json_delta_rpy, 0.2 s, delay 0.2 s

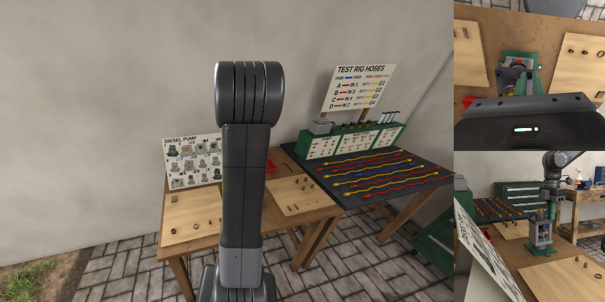R 448 -21 159, 0 0 -100, -53 85 0, 12. Base. Camera -80 11 700, 83 11 -55, 13 -99 0

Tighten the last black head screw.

{"arm": {"grip": 0.24}}
